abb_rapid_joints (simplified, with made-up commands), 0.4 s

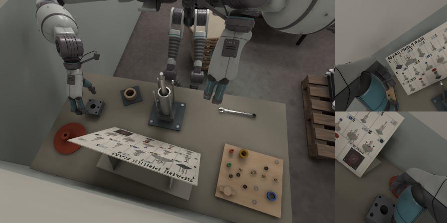R joints 120 83 -82 126 61 -65 51, 663 -390 83, 3 0 -100, 100 -3 3, 93, tips 21 1 154, 34 114 155, 9 114 154. L joints 142 51 -74 118 78 -92 61, 688 149 334, 2 -1 -100, -100 7 -2, 36, tips 21 -30 153, 34 -86 154, 9 -86 155. Torso joints 284. Base. Camera 999 88 789, -42 -13 -90, -16 98 -6
T_ROB_R: MoveAbsJ [119.9,83.0,-82.2,126.1,61.3,-65.1,51.1], v10, fine, tool0;
T_ROB_R: g_MoveTo 92.5;
T_ROB_R: Set_thumb [21.1,1.2,153.7];
T_ROB_R: Set_index [33.6,114.1,154.7];
T_ROB_R: Set_middle [8.8,114.1,154.5];
T_ROB_L: MoveAbsJ [142.2,50.9,-74.4,117.5,78.3,-92.3,61.2], v10, fine, tool0;
T_ROB_L: g_MoveTo 35.7;
T_ROB_L: Set_thumb [21.0,-29.8,153.2];
T_ROB_L: Set_index [33.6,-85.7,154.4];
T_ROB_L: Set_middle [9.0,-86.0,154.8];
Set_torso [284.5];
Set_base [0.0,0.0,0.0];

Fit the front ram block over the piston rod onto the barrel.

T_ROB_R: MoveAbsJ [123.2,82.8,-86.6,126.0,60.1,-64.8,52.8], v50, fine, tool0;
T_ROB_R: g_MoveTo 92.6;
T_ROB_R: Set_thumb [21.2,1.3,153.7];
T_ROB_R: Set_index [33.6,114.0,154.7];
T_ROB_R: Set_middle [8.7,114.1,154.4];
T_ROB_L: MoveAbsJ [138.8,59.2,-74.2,114.5,78.1,-88.5,50.6], v300, fine, tool0;
T_ROB_L: g_MoveTo 35.8;
T_ROB_L: Set_thumb [20.9,-29.9,153.2];
T_ROB_L: Set_index [33.6,-85.6,154.5];
T_ROB_L: Set_middle [9.0,-85.9,154.7];
